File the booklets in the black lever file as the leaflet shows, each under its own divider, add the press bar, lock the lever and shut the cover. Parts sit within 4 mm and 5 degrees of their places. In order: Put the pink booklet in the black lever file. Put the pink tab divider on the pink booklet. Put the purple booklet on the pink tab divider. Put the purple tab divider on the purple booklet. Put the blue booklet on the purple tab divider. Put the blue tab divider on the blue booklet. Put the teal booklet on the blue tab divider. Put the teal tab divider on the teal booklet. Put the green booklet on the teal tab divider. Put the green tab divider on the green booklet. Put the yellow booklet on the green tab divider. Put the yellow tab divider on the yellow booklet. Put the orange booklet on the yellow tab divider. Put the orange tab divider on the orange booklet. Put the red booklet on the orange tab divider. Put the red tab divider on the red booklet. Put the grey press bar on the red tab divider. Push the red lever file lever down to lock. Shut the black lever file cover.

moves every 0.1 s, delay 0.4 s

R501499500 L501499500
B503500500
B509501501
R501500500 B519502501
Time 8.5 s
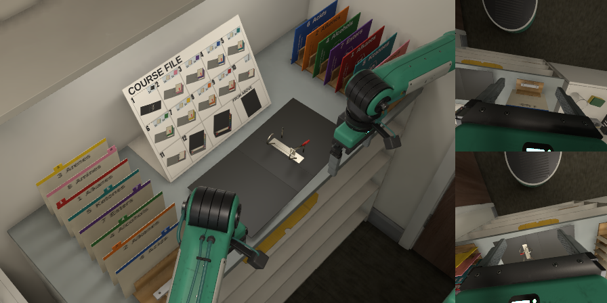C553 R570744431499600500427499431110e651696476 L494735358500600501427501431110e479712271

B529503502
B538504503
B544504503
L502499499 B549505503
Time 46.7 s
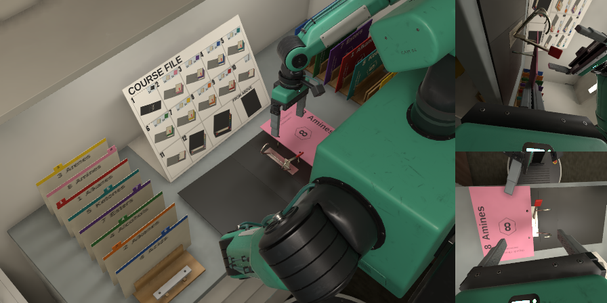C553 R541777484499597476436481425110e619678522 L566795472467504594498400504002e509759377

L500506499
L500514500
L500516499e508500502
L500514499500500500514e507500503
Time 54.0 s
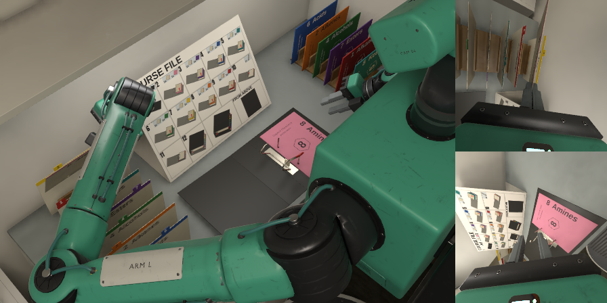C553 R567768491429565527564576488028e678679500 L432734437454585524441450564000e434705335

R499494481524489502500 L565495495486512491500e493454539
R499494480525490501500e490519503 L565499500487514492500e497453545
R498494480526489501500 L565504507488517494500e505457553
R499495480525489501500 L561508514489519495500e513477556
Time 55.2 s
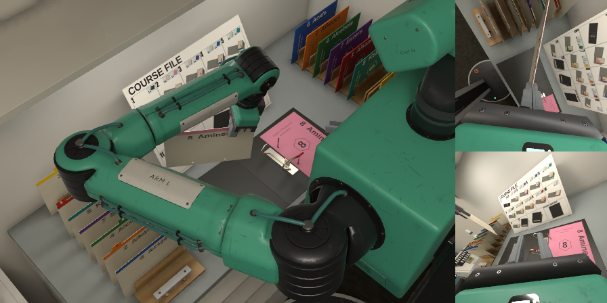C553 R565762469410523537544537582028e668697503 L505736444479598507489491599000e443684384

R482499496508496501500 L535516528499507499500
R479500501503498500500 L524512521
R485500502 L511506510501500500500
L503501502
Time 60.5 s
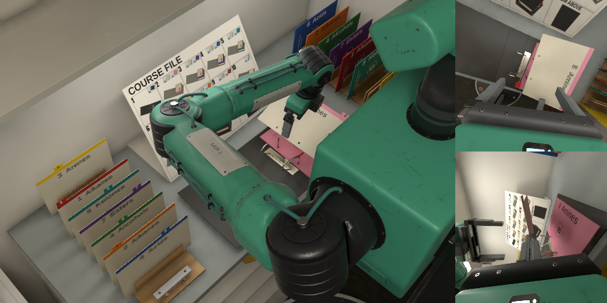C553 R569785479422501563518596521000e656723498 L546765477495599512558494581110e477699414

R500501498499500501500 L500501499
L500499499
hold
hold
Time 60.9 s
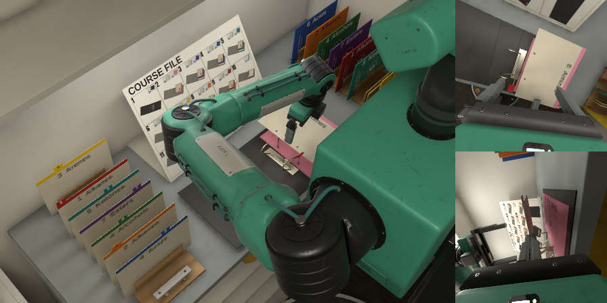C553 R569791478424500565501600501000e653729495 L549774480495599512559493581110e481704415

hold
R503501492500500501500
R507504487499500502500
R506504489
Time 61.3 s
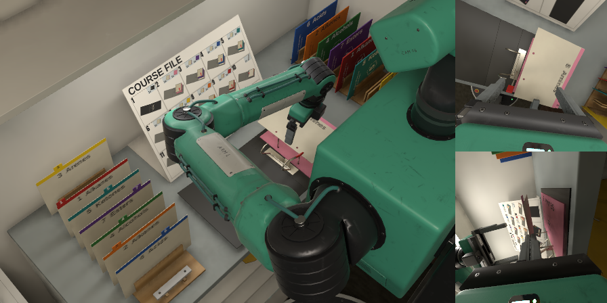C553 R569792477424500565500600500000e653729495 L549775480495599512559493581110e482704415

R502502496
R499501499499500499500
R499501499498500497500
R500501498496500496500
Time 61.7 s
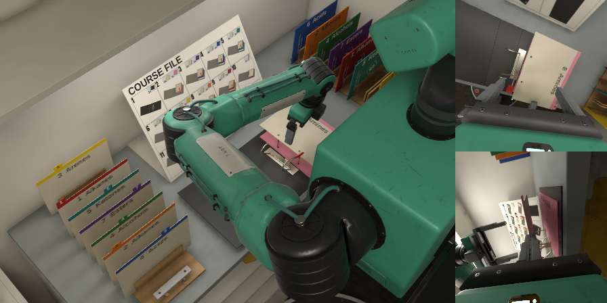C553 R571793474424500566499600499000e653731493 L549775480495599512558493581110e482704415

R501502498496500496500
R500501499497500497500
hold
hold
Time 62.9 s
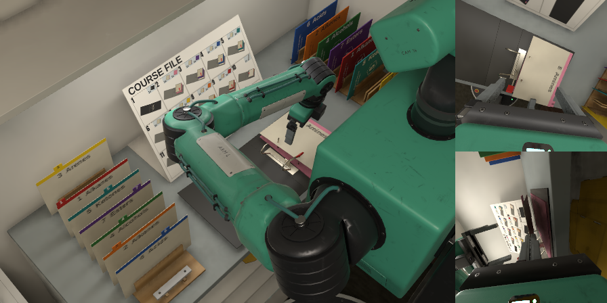C553 R570799474425508565505600493000e653732492 L549775480495599512558493581110e482704415

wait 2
R502498498 L500499498501500500460
R510497491 L498499496502498499460
R518494483500501500505 L496498492504495498460
R523491479 L495498488506493498460e486501491
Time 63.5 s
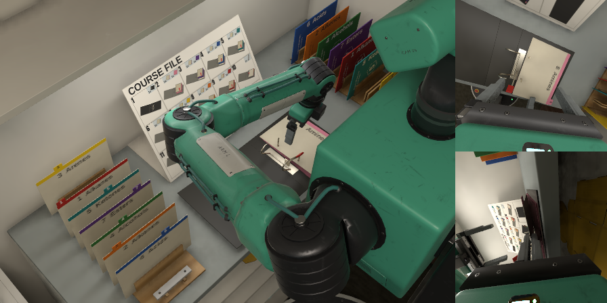C553 R570801474424508565505600493004e652732492 L549775480495599512558493581110e482704415

R522488481500500499523 L494498486508491498462
R514486492497498496500 L492498484510489497500
R505484506493496491500 L491498483511488496500
R500479516488494487500e519449525 L490498482511487496500
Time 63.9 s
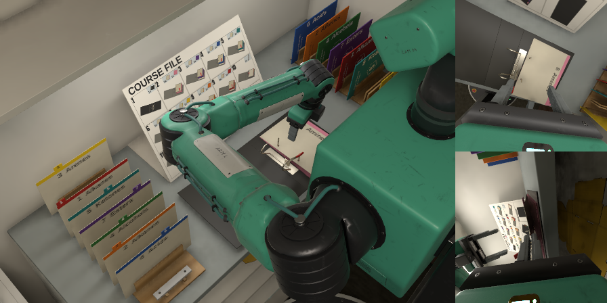C553 R574800471424508565505600493007e654732491 L548775479496599515556490583066e479705413

R500473521485493483500 L490497482511486496500
R498470529483494481500 L491497481511487497500
R495471535481496482500 L491497481511487497500
R492474539481498484500 L491497482511488497500
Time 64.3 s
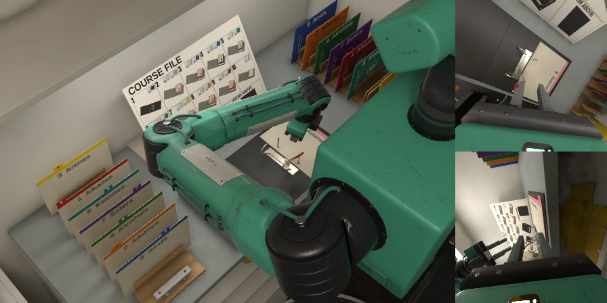C553 R580794469424520561514598486030e662720496 L544774472497596529540474588028e469708404

R490478540483500486500 L491497484510489497500
R489480539485501488500 L492497486509490497500
R490483534487502490500 L493498487507491497500
R492485530489502491500 L494498488506492498500
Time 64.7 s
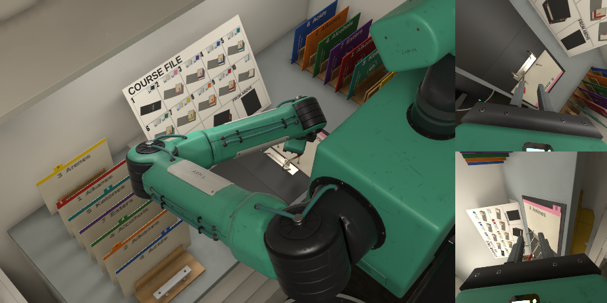C553 R580784481428550548538586466030e672696501 L541773466495591542523460589028e464712398

R493486529489502491500 L495498488506492498500
R493485530489502490500 L494497488507492498500
R493485529489502490500 L494497488507492498500
R493485530489502490500 L494497488507492498500
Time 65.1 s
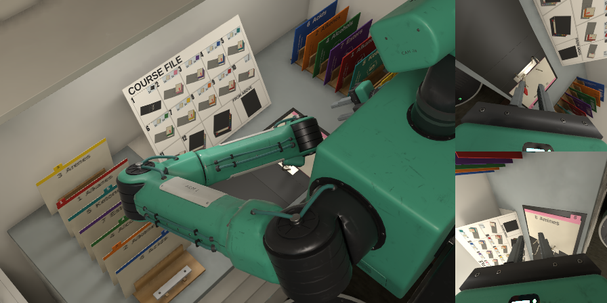C553 R575775499441573534552567447030e680679498 L537772459491584553506448585028e460718388

R496486537490502486500 L492498486508491497500
R500484548490503481500 L490497483510489497500
R507485554493503476500e469500521 L489497481511487497500e497514478
R515489556497502473500 L489496482511487497500
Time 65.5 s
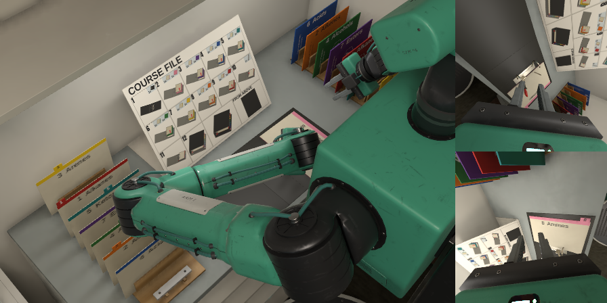C553 R573769510451584524558552437030e680677499 L535772455488580559496440580028e458722383

R521493554502501473500 L491497483510489497500
R523496549504501474500 L492497485508490497500
R521496541505501478500 L494497488507492498500
R516497530504501483500 L496498491505494499500
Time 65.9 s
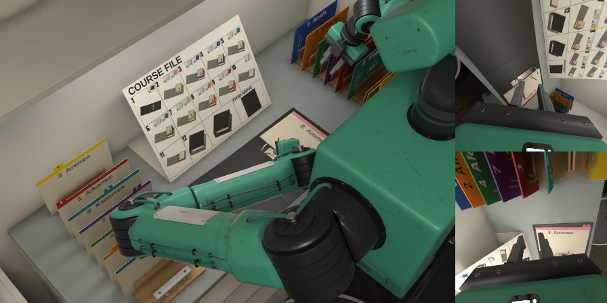C553 R574763533479597513566524429030e669677507 L530771448480571567479430568028e457729372

R510498517503500489500 L498499494503497499500
R505499506502500495500 L499499496
hold
hold
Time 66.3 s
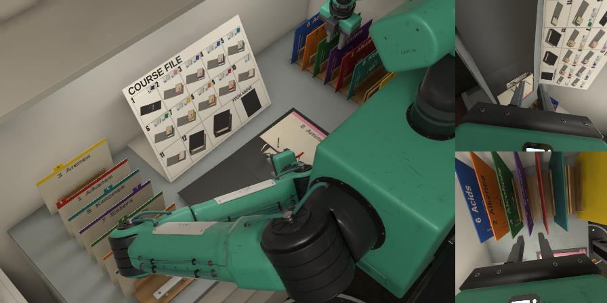C553 R582761552512598516570503428030e658678513 L527770443473564572468424556028e457733366

hold
hold
R502509500501500500500
R503519501
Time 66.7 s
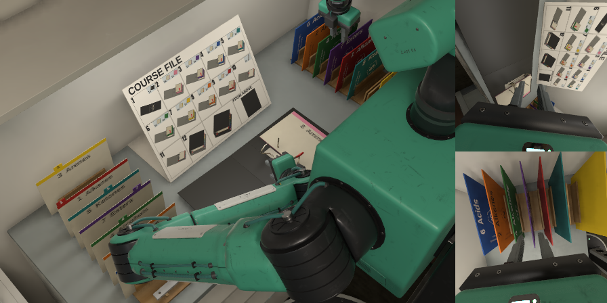C553 R584761555518597518570500428030e656678513 L526770442473563573467423554028e457734365

R504525501
R504525502500500500489e494505502
R504522502e494504502
R503517501501500500480e494504502
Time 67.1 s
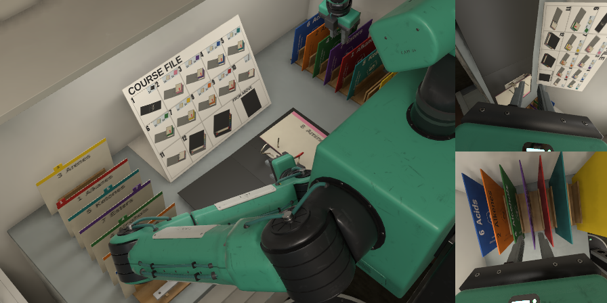C553 R584765556518597519570500429030e656679513 L526770442473563573467423555028e457734365

R502510499
hold
hold
hold
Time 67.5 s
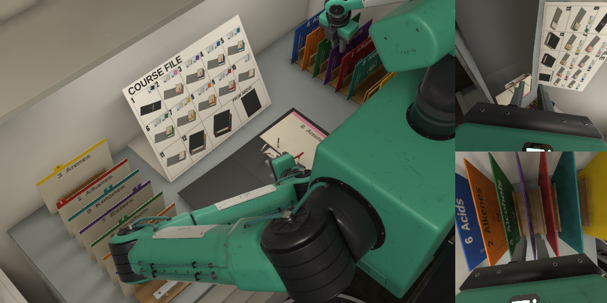C553 R586774557519596519570500428003e654681514 L526770442473563573467423555028e457734365

hold
hold
hold
R500501499
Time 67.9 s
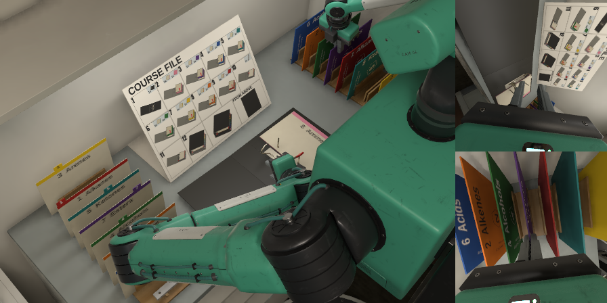C553 R586774557519596519570500428002e653681514 L527770442473563573467423555028e457734365

R501486499501500501500
R502468498502500502500
R504451495504500504500
R507445490508500508500
R512448485514500514500
R517455481518500518500
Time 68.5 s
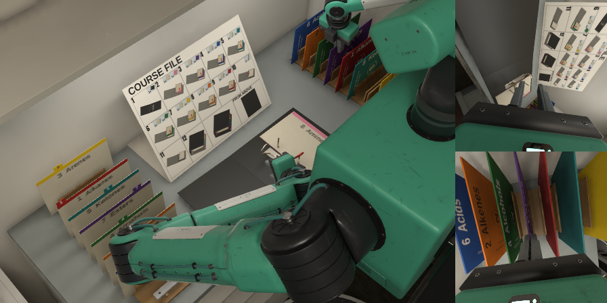C553 R586773557518596519570501428002e654681514 L526770442473563572467423555028e457734365

R519458480520500519500
R516459478518501518500
R503464471510506512500
R488471465501513504500
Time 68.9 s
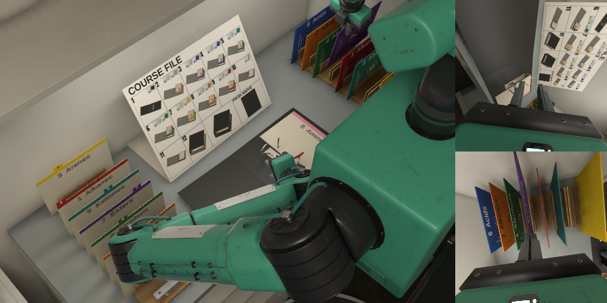C553 R590751553504594533568522430002e676674502 L526770442473563573467423555028e457734365

R475481463492517496500
R469489464486519491500
R469492464482520489500e442501545
R473493466482520490500e444497537 Le501499500
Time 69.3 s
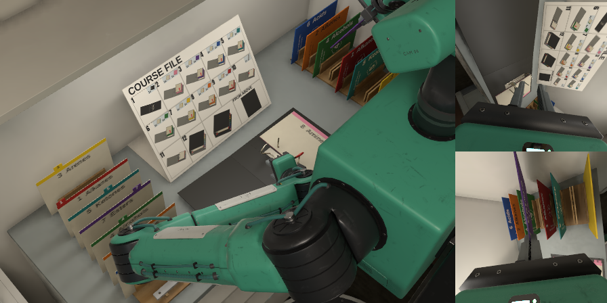C553 R594735542488585552556549433002e688671492 L527769442473563573467423554028e457734365

R479495468482521493500
R483498471481521495500 L503500498501500500500
R487501477481521497500 L508501501506499499500
R490504482481521498500 L515504504511499497500
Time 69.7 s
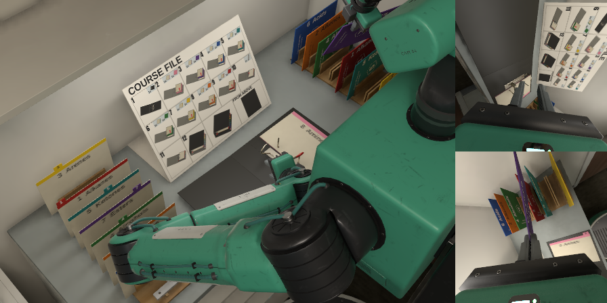C553 R582731528510593534539528412002e667672508 L526770443473563572467423555028e457733365

R492504484481522499500 L524507506518499494500e516519497
R492504484482522500500 L530509508523498493500e522524496
R492505484482522500500 L533510508525498492500e528528496
R491506485483521501500e497503501 L534509508526498492500e531527497
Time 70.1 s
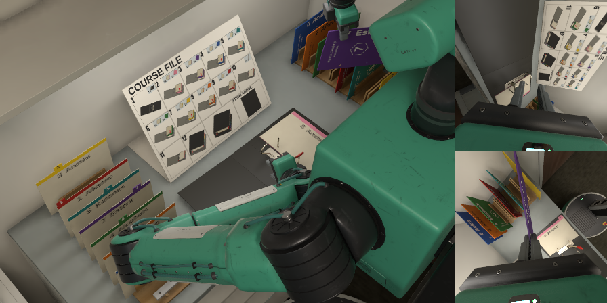C553 R576731518521598503511501401002e657673513 L528770443473560576466421550028e460737364

R489511487484522503500 L534510507527498492500e534526499
R487516489485523505500 L535510507527498492500e538523502
R487522492487524506500 L535510506526499492500e540521505
R486525494489525507500 L534509506526499492500e543520508
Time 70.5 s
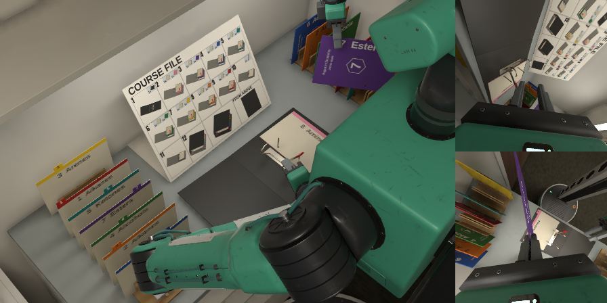C553 R572733512517594471479474406002e655675514 L541775447475536590456413522028e471748363

R485526495490525508500 L533509505526498492500e546518511
R483527495490524509500 L531508505525498492500e549514513
R481532494491522508500 L525505507521499493500
R480536494493518506500 L516501511515499495500
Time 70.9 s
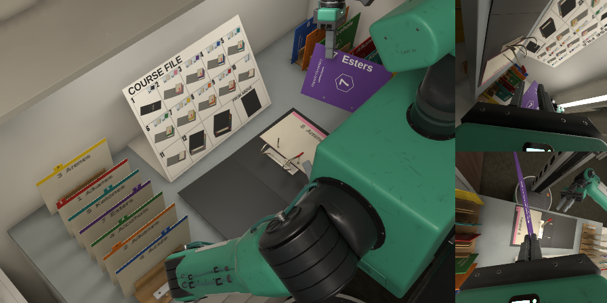C553 R566741509496586449453454425002e658678512 L555779450475502597446417487028e488757365

R479535493496510504500 L505497516508499498500
R482529494 L496494519503500499500
R489517495 L494495513
hold
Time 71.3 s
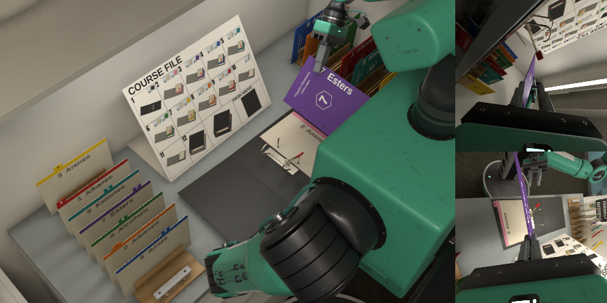C553 R559754507468576444438438452002e660683511 L567783454471473592438432460028e506762370

hold
R501498497500501500500
hold
hold
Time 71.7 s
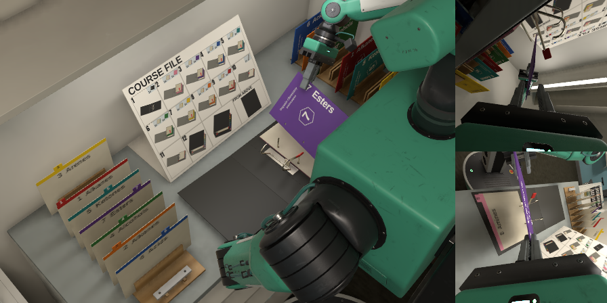C553 R553765506463574444437436457002e655687513 L566781460470469590437435457028e507761373

hold
hold
hold
R500497498
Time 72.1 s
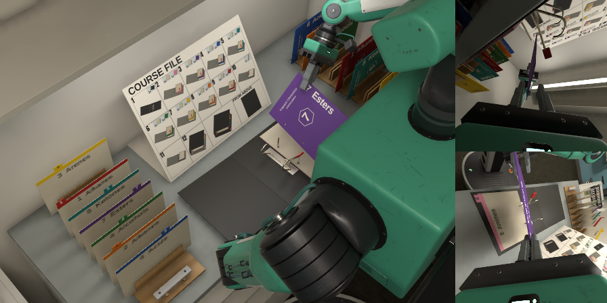C553 R553764505463574444436436457002e656687512 L567781460471469590437435457028e508761372

hold
hold
hold
L494496511
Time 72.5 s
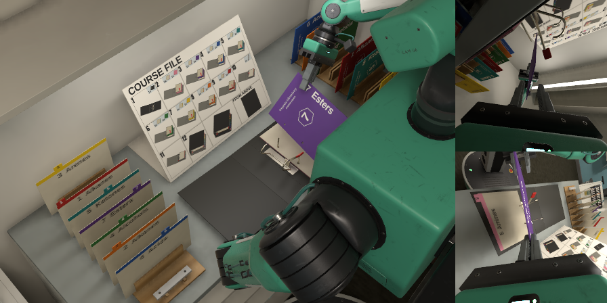C553 R553764505463574444436436457002e656687512 L567781460471469590437435457028e507761372

L489493522500500500492
L488491527e496491517
L491492523500500500480
L495494513
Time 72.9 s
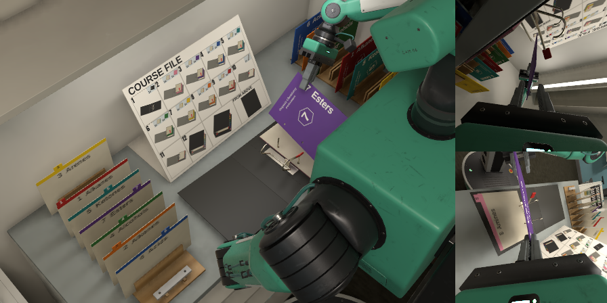C553 R553764505463574444436436457002e656687512 L566781461471469590437435457028e507760373

L498497504
hold
hold
hold
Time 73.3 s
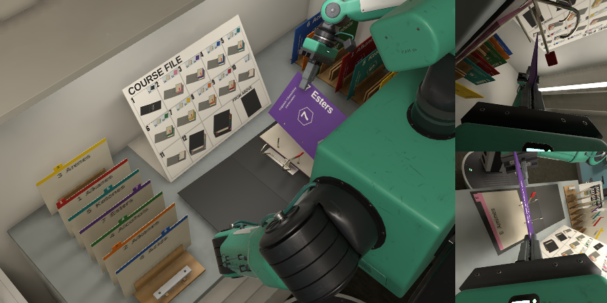C553 R553764506463574444436436457002e656686512 L562778471471469590437435457002e506757378

R501501495
hold
R501501494499499500528
hold
hold
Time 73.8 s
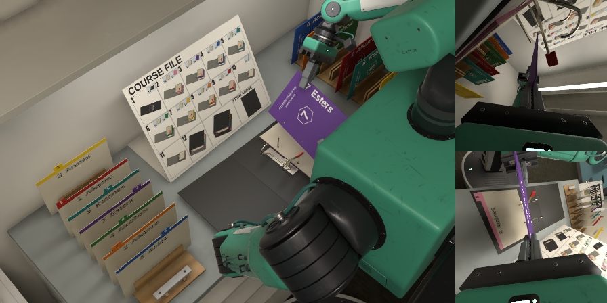C553 R553764506462574445436436457002e656686512 L562778471471468590437435457002e506757378

hold
hold
hold
R501497500501500500540 L502500498500500501500
R505488507501500500540 L507504498498499505500
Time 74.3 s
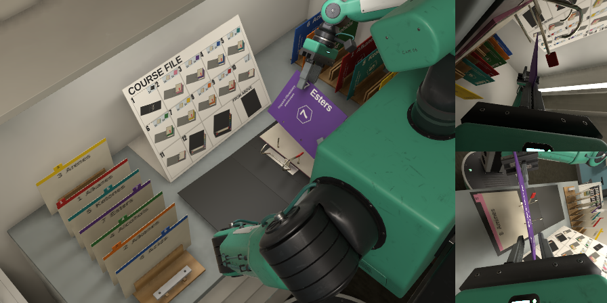C553 R553764505463574444437436457030e656687512 L562778472470469590437435457002e506757378

R508480512501500499540 L512508498494498509500
R506483503505497496540 L511511499490496513500
R499492489511494492500 L507512500487495516500
R490503475515492488500e478495510 L502513501485495519500e502499502
R485510468517491487500 L500513501484495520500e501499503
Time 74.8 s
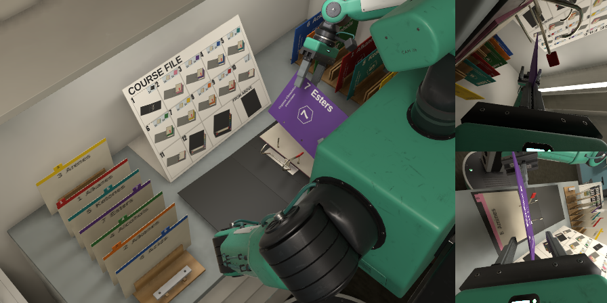C553 R554761508463574444437436457070e658685512 L564779471471470591441431458002e508758378

R484514465518490487500 L500513502484495519500e503500503
R485516465518490487500 L502513502483494519500e506500503
R483522467514492490500 L501513501484495519500
R482528471509495494500 L499512499486497516500
